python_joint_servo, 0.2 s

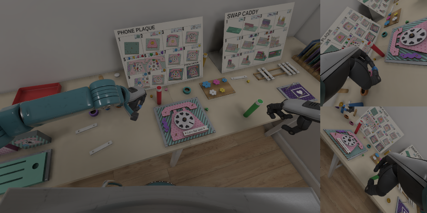R joints -35 59 36 127 77 -61 -16, 339 -391 953, 0 1 -100, 87 50 0, 16, tips 17 25 107, 17 68 108, 6 44 74. L joints 55 38 -75 116 29 -68 51, 445 85 888, 0 0 -100, -89 45 0, 3, tips 18 -33 106, 18 -58 108, 6 -45 63. Torso joints 346. Base. Head 0 57. Camera 125 0 1389, 54 0 -84, 0 -100 0
right.servo_j([-0.613, 1.038, 0.634, 2.212, 1.338, -1.064, -0.276])
right.gripper.move(0.016)
right.move_thumb(0.017, 0.025, 0.107)
right.move_index(0.017, 0.068, 0.108)
right.move_middle(0.006, 0.044, 0.074)
left.servo_j([0.956, 0.665, -1.310, 2.020, 0.508, -1.180, 0.888])
left.gripper.move(0.003)
left.move_thumb(0.018, -0.033, 0.106)
left.move_index(0.018, -0.058, 0.108)
left.move_middle(0.006, -0.045, 0.063)
torso.move(0.346)
base.move(0.000, 0.000, 0.000)
head.move(0.000, 0.999)

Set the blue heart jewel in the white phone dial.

right.servo_j([-0.614, 1.037, 0.637, 2.213, 1.341, -1.065, -0.278])
right.move_thumb(0.017, 0.026, 0.107)
right.move_index(0.017, 0.069, 0.107)
left.servo_j([0.939, 0.482, -1.358, 1.943, 0.408, -1.240, 0.939])
left.gripper.move(0.000)
left.move_thumb(0.018, -0.037, 0.104)
left.move_index(0.020, -0.051, 0.105)
